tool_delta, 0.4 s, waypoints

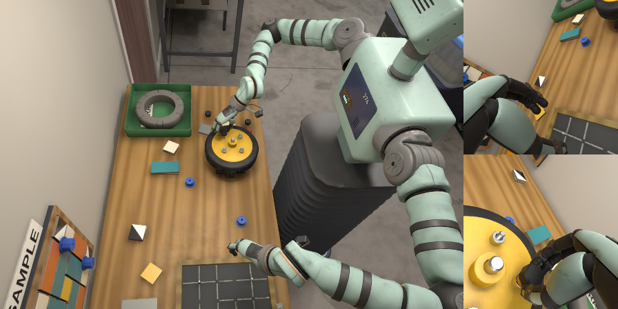R 50 891 709, 2 100 1, -91 2 -42, 21, tips 13 23 104, 20 57 105, 6 55 105. L 109 795 220, 0 100 0, 86 -1 -51, 47, tips 13 -9 105, 20 -69 106, 6 -69 105. Base. Camera 1898, 7 83 56, 100 -9 0

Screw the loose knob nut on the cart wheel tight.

R502500499499500602485t502511497i499493498m499494498 L499501500500500500501t500500500i500500500m500501500 B500500500
